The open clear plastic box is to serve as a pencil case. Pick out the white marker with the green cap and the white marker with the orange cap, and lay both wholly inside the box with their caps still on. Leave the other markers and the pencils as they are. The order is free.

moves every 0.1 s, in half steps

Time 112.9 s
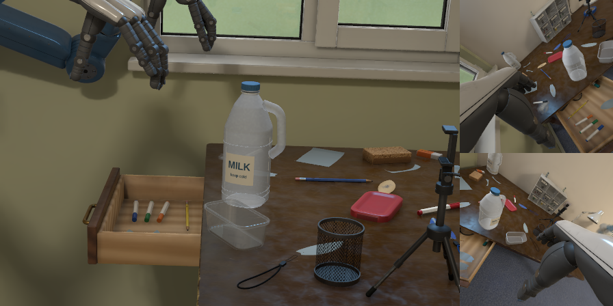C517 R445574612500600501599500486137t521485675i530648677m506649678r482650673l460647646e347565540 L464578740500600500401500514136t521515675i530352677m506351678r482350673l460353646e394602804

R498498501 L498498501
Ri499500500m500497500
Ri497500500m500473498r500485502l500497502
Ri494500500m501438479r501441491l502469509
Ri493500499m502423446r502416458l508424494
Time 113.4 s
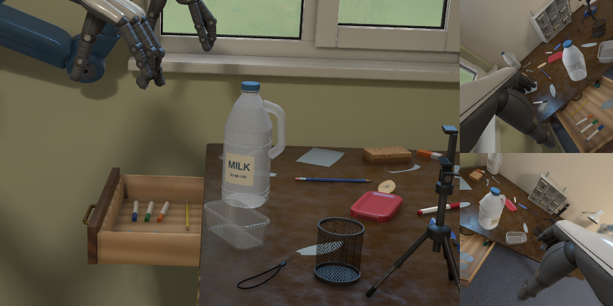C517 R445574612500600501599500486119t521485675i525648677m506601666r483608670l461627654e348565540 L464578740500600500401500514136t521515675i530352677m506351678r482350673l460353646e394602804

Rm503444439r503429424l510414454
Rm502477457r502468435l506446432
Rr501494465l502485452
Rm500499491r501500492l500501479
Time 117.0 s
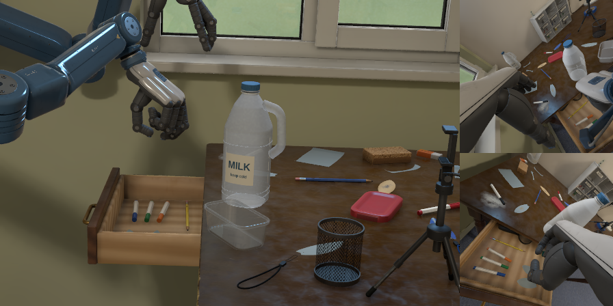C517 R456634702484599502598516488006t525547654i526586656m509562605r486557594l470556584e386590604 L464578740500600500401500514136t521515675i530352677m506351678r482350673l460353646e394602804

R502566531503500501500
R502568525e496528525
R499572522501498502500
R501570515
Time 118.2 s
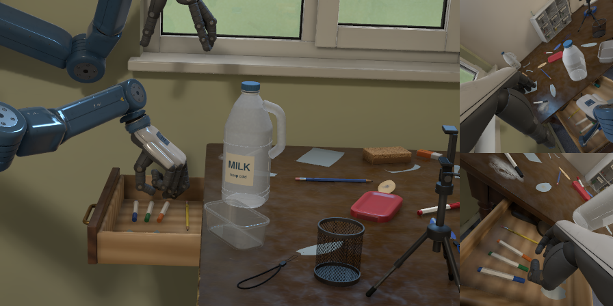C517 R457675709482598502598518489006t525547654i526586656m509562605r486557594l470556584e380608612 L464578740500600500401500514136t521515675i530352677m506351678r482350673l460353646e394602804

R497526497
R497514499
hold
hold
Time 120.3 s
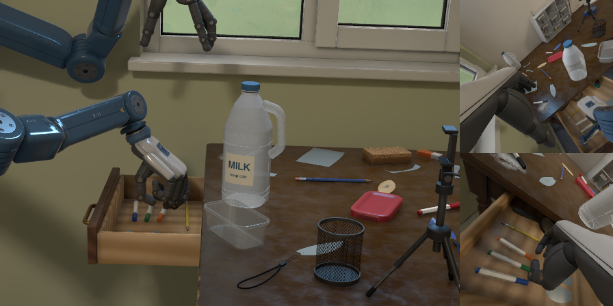C517 R457681709483598502598517488006t525547654i526586656m509562605r486557594l470556584e379611614 L464578740500600500401500514136t521515675i530352677m506351678r482350673l460353646e394602804

R502508499
R500508500501498497500
R500508500
R500508500
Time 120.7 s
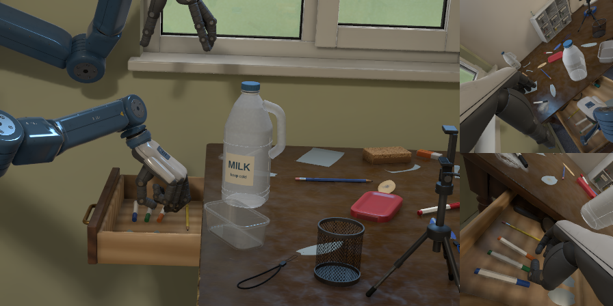C517 R458683710484599502598516489006t525547654i526586656m509562605r486557594l470556584e378612614 L464578740500600500401500514136t521515675i530352677m506351678r482350673l460353646e394602804

R502506499499500498500
R500508500
R500508500
R500508500
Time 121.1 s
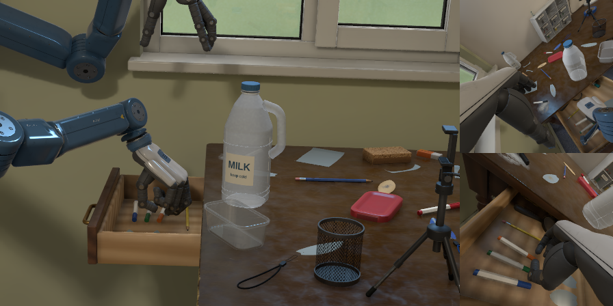C517 R458685710484599501598516489006t525547654i526586656m509562605r486557594l470556584e378613615 L464578740500600500401500514136t521515675i530352677m506351678r482350673l460353646e394602804

R500508500
R499508498499498498500
R497508499
R497508499e501500504
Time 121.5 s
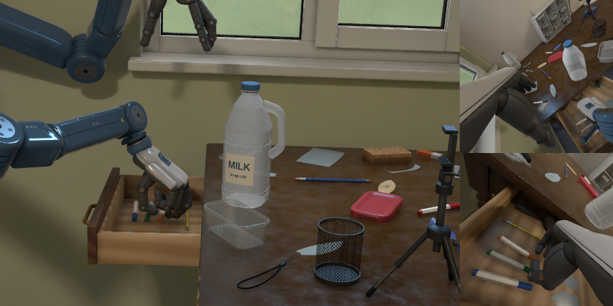C517 R459687710485599501598515490006t525547654i526586656m509562605r486557594l470556584e378613615 L464578740500600500401500514136t521515675i530352677m506351678r482350673l460353646e394602804

R497508499e501500504
R499508498501500497500e499502504
R499508498
R497510499
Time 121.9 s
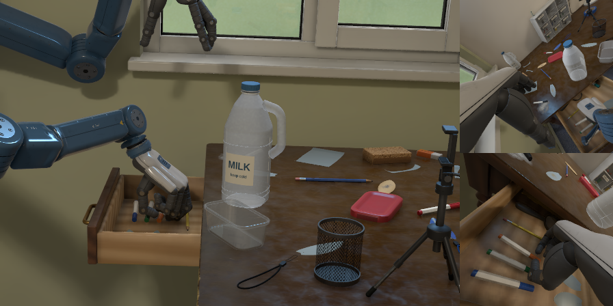C517 R459689710486599501599514490005t525548654i526586656m509562605r486557594l470556584e377614615 L464578740500600500401500514136t521515675i530352677m506351678r482350673l460353646e394602803

R497496499
Rt500499501
R497498499
hold
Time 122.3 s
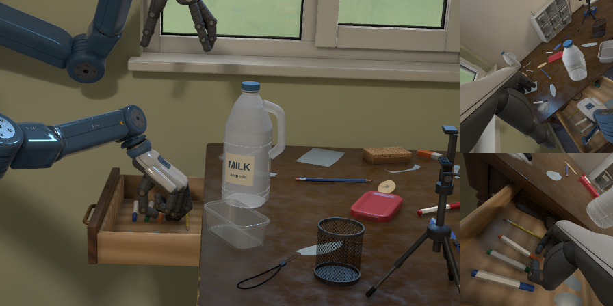C517 R459689710486599501598514490006t524547654i526586656m509562605r486557594l470556584e377614615 L464578740500600500401500514136t521515675i530352677m506351678r482350673l460353646e394602804

hold
hold
hold
Rt500501500
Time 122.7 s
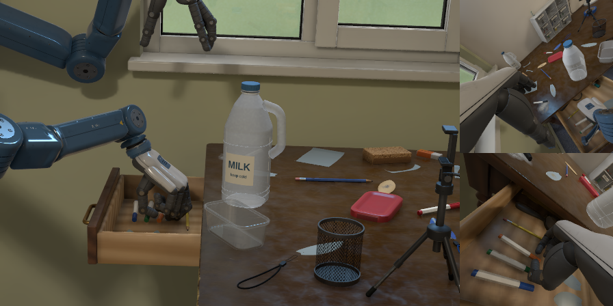C517 R459689710486599501598514490006t524547655i526586656m509562605r486557594l470556584e377614615 L464578740500600500401500514136t521515675i530352677m506351678r482350673l460353646e394602804

R497498499t500504500i500496500
Rt500505500i500495500
Ri500495500
Rt500503500i501495500
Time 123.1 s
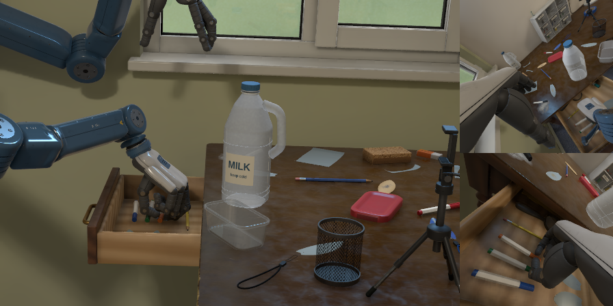C517 R459689710486599501598514490000t525552654i526582657m509562605r486557594l470556584e377614615 L464578740500600500401500514136t521515675i530352677m506351678r482350673l460353646e394602804

Rt500502500i501495500
Rt500498500i500499500
Rt500501499i500498498m500500499r500500499l500500499
Rm500500496r500500496l500500496
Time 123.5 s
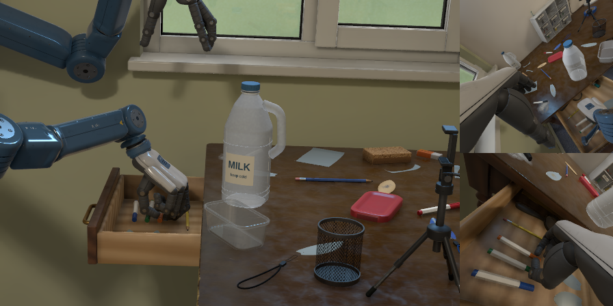C517 R459689710486599501598514490000t525552654i526580657m509562604r486557593l470556584e377614615 L464578740500600500401500514136t521515675i530352677m506351678r482350673l460353646e394602804

R503500497499498496500t500503499i500497499m500500495
R509500497499498490500m500500495r500500496l501501496
R511502496498498488500m500500495r500500496l501501496
R508504497501500489500m500500496r500501496
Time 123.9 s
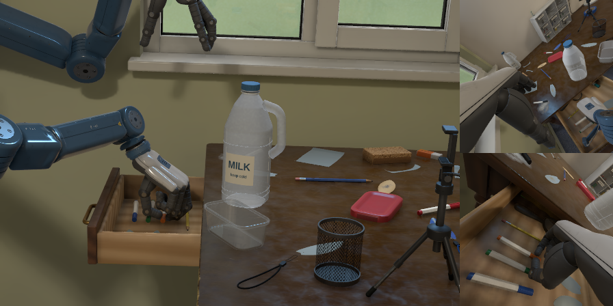C517 R461689710491600500599509491000t524552654i526580657m509562598r486557588l470557578e377614615 L464578740500600500401500514136t521515675i530352677m506351678r482350673l460353646e394602804

R504504499500500494500m500500496r500501496l500501497
R501504497
R499504498m500501498r500502498
hold
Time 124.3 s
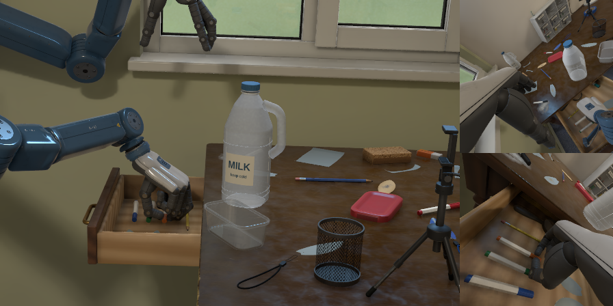C517 R462690710493600500599507491000t524552654i526579657m509562594r486559584l469558576e377614615 L464578740500600500401500514136t521515675i530352677m506351678r482350673l460353646e394602804

hold
R497496499t501504499i501497498
R497486499t501506498i501495497m500500498r499501498l500501498
R497470499m500501497r499501497l500501497
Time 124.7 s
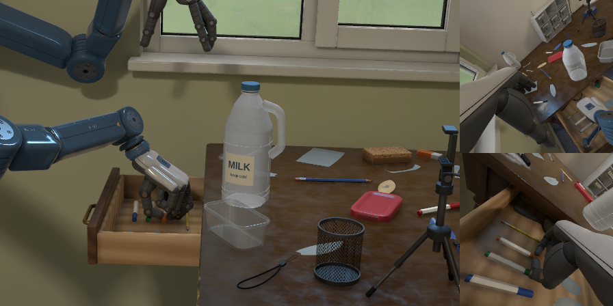C517 R461689710493600500599507491000t524552654i526580657m509563593r486560583l469558575e377614614 L464578740500600500401500514136t521515675i530352677m506351678r482350673l460353646e394602804

R497454499m500501496r500501497
R497430499r500501497e516470492
R497408497e521458488
R497390491e521454482
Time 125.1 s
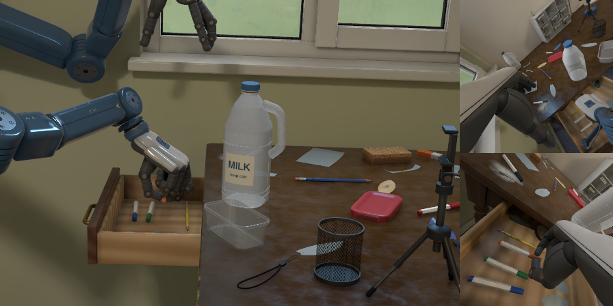C517 R461674709494600500599506491000t524552654i526579656m509564590r486561580l469559573e379609612 L464578740500600500401500514136t521515675i530352677m506351678r482350673l460353646e394602804

R497388480e518454479
R498390465m500500499l500501499e514454468
R501394447498498501500e510452456
R499408429496492501500e503454442
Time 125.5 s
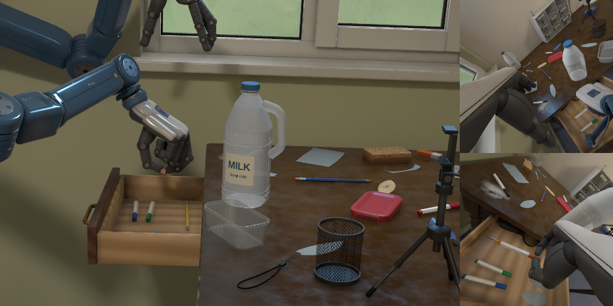C517 R461655703494600500599505492000t524552654i526579656m509564589r486561580l468560572e382600604 L464578740500600500401500514136t521515675i530352677m506351678r482350673l460353646e394602804

R500418415494488500500e496456432
R498434403491484499500e489458424
R498444397489482498500e480462416
R498454391486480496500e475462415
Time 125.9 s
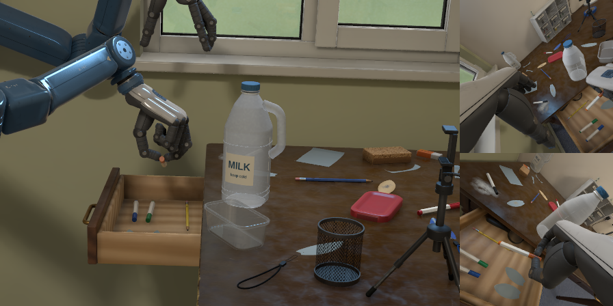C517 R461640682498600492600503503000t524552654i526579656m509564589r486561579l468560572e379592588 L464578740500600500401500514136t521515675i530352677m506351678r482350673l460353646e394602804

R500456390486480496500e470464417
R507460392486478496500e467466423
R516462393488478496500e467464429
R527468394488480496500
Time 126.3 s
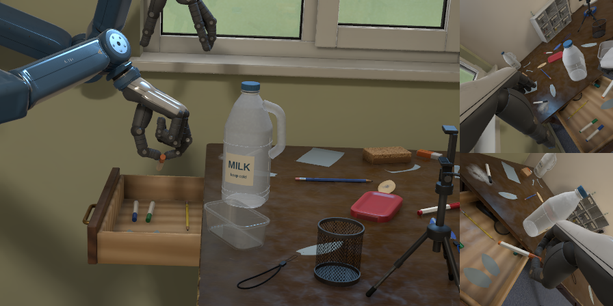C517 R464633660503598483598500519000t524552654i526579656m509564589r486561579l468560572e372584571 L464578740500600500401500514136t521515675i530352677m506351678r482350673l460353646e394602804

R538470396488480496500
R551478402489480498500
R564482408488480496500
R575486417487480494500e495478487
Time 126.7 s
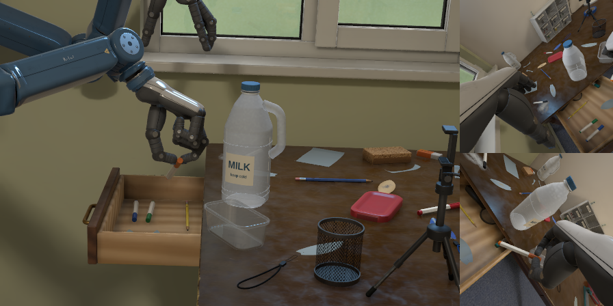C517 R474629642508597476595500531000t524552654i526579656m509564589r486561579l468560572e367579562 L464578740500600500401500514136t521515675i530352677m506351678r482350673l460353646e394602804

R582490423487480494500e503478497
R585494427489480493500
R586494430489480491500
R585494428489480491500
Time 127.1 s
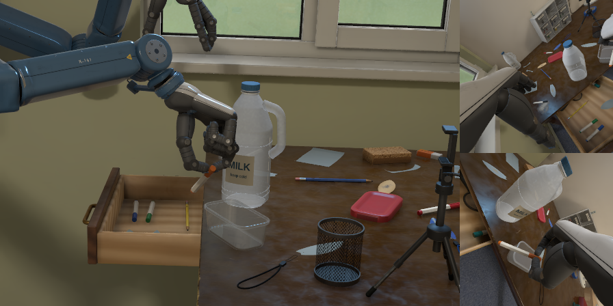C517 R494628624516594468589501546000t524552654i526579656m509564589r486561579l468560572e369574562 L464578740500600500401500514136t521515675i530352677m506351678r482350673l460353646e394602804

R584494431489482491500
R579498435493486492500
R572504444496490493500e526496533
R553512457
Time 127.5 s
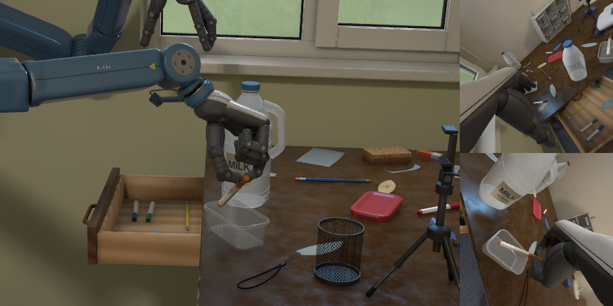C517 R510628611521591466584501554000t524552654i526579656m509564589r486561579l468560572e372573566 L464578740500600500401500514136t521515675i530352677m506351678r482350673l460353646e394602804

R535516473499498496500
R515514488
hold
hold
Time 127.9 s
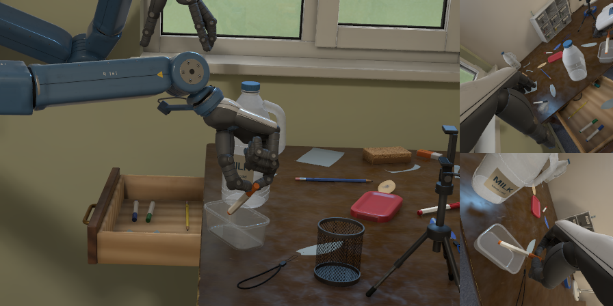C517 R514630609522591465584500554000t524552654i526579656m509564589r486561579l468560572e374573569 L464578740500600500401500514136t521515675i530352677m506351678r482350673l460353646e394602804

hold
hold
hold
R497500503
hold
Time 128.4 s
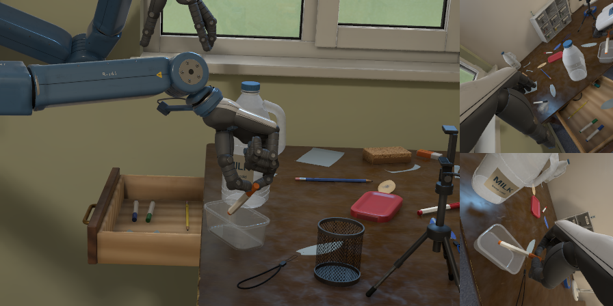C517 R514630609523591465584500554000t524552654i526579656m509564589r486561579l468560572e374573569 L464578740500600500401500514136t521515675i530352677m506351678r482350673l460353646e394602804

R497498503
hold
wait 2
R494516506
R491534510
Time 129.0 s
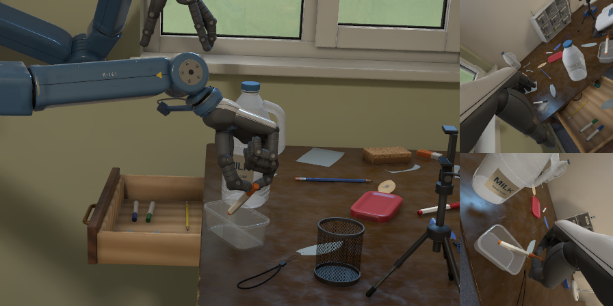C517 R514631609523591465584500554000t524552654i526579656m509564589r486561579l468560572e374574569 L464578740500600500401500514136t521515675i530352677m506351678r482350673l460353646e394602804

R487548513
R491546510
R491542510
R494534506500502500500
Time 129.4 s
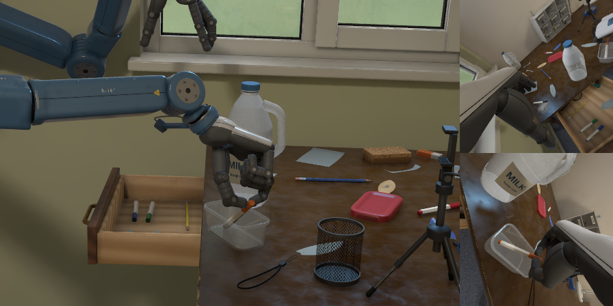C517 R512640611522591465584500554000t524552654i526579656m509564589r486561579l468560572e373579570 L464578740500600500401500514136t521515675i530352677m506351678r482350673l460353646e394602804

R495522504
R494518502
hold
hold
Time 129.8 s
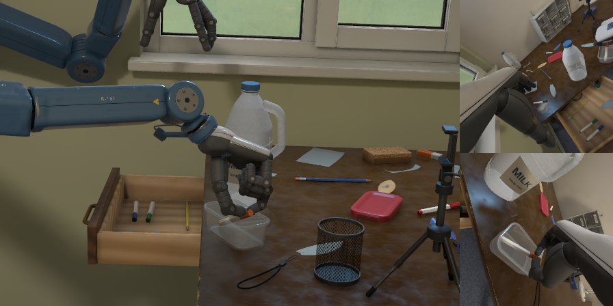C517 R511646612522591465585500553000t524552654i526579656m509564589r486561579l468560572e373581570 L464578740500600500401500514136t521515675i530352677m506351678r482350673l460353646e394602804

hold
hold
R498498501
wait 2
R498496501t500504498i500497499
R497494499t500501500i500499500
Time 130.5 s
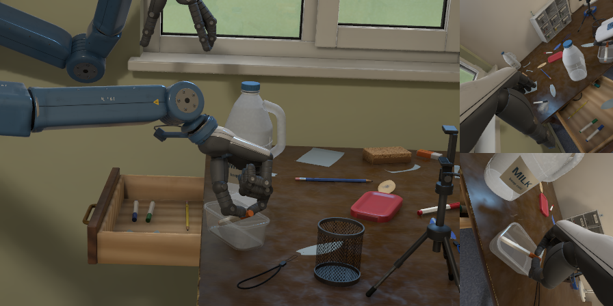C517 R512646612522591465585500553000t524552654i526580656m509564589r486561579l468560572e373581570 L464578740500600500401500514136t521515675i530352677m506351678r482350673l460353646e394602804

Rt500499500i500501500
R497494499
Rt500498500i500501500
Ri500502500
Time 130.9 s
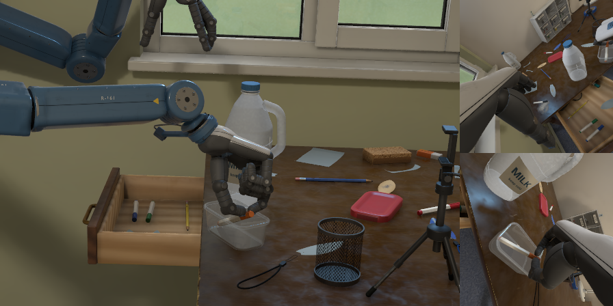C517 R512645612522591465585500553000t524551655i526581657m509564589r486561579l468560572e373581570 L464578740500600500401500514136t521515675i530352677m506351678r482350673l460353646e394602804

Rt500496500i499505500m500499505r500498503l500499502
Rm500498510r500495505l501497507
Rm500498512r500498509l501498505
Ri500501500m499499510r500499506l501498507
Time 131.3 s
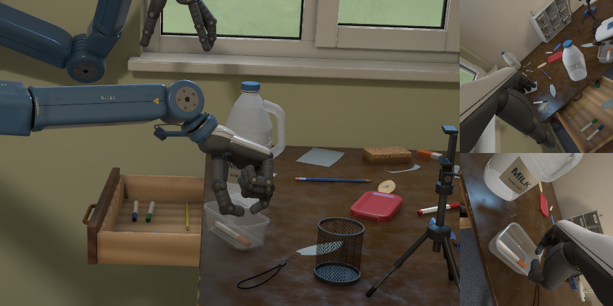C517 R512645612522591465585500553005t524548654i525586657m509561598r486557585l469557577e373581570 L464578740500600500401500514136t521515675i530352677m506351678r482350673l460353646e394602804

Rm499500506r500500504l501499506
R496496499r500500503
Rm500501502r500500503
R497496499m500501502r500500503l501500502
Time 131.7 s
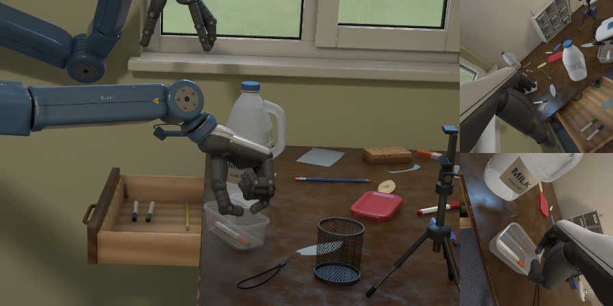C517 R511645612522591465585500553006t524547655i525586657m509561604r486557590l469556583e373581570 L464578740500600500401500514136t521515675i530352677m506351678r482350673l460353646e394602804

Rr500500503
hold
R494484502
R491460505r500500501e507482502
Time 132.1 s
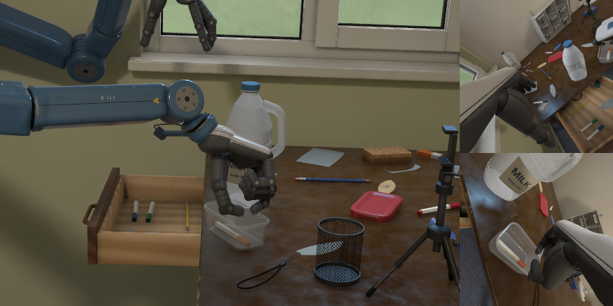C517 R511644612522591465585500553006t524547655i525586657m509562605r486557593l470556585e373581570 L464578740500600500401500514136t521515675i530352677m506351678r482350673l460353646e394602804

R478440516e501472491
R455436535503504501500
R430452554506508504500
R416474565506512506500
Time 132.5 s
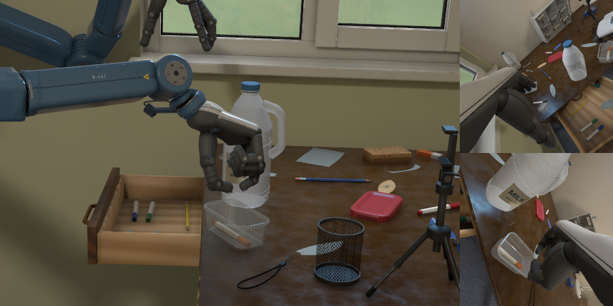C517 R503633618521592466586499551006t524547655i525586657m509562605r486557594l470556585e370576565 L464578740500600500401500514136t521515675i530352677m506351678r482350673l460353646e394602804

R410496569510516509500
R408504570510520511500e495510498
R408504572513520513500e501508504
R411502573513520513500
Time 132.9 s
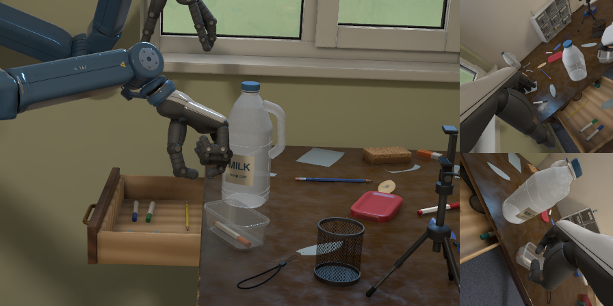C517 R485633632513595471591500541006t524547655i525586657m509562605r486557594l470556585e368578562 L464578740500600500401500514136t521515675i530352677m506351678r482350673l460353646e394602804

R412506577513522513500
R418508581511522513500
R425512589511520513500
R433512595510520511500e529520547
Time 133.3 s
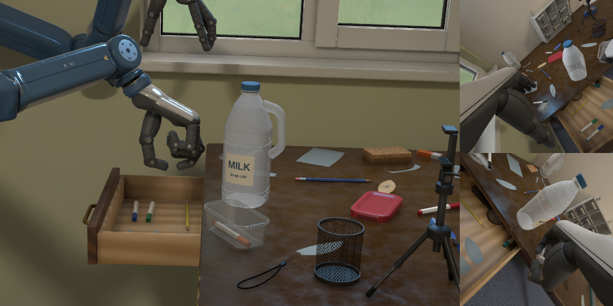C517 R468634649503598478596503527006t524547655i525586657m509562605r486557594l470556585e369582565 L464578740500600500401500514136t521515675i530352677m506351678r482350673l460353646e394602804

R442516602512520511500e534520556
R454518605512520511500
R461520609511520513500
R470520610510520511500
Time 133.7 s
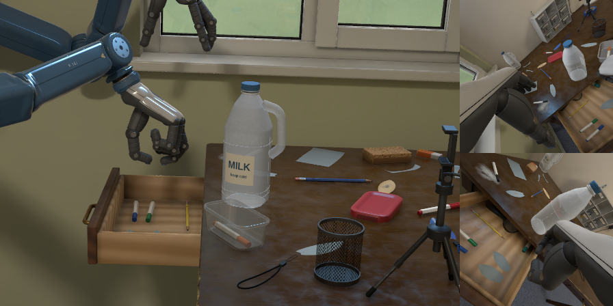C517 R458638670493599487599509514006t524547655i525586657m509562605r486557594l470556585e375587576 L464578740500600500401500514136t521515675i530352677m506351678r482350673l460353646e394602804

R474522610511520509500e536528587
R476524608511520509500e532528586
R476530603511518509500e525532585
R478542601509516508500e518538585
